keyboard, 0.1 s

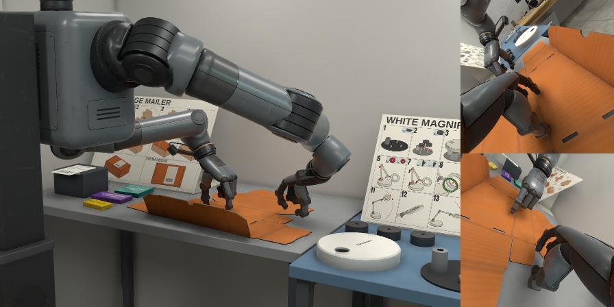R 166 471 1654, -8 98 16, -50 -18 85, 17, tips 17 23 107, 26 70 109, 6 44 75, -13 40 67. L -29 475 1728, 0 100 1, -80 0 61, 43, tips 16 -6 124, 27 -88 124, 6 -44 73, -13 -40 66. Base. Camera 494, 0 19 98, 100 -1 0

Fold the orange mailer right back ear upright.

R> x1 L> z4
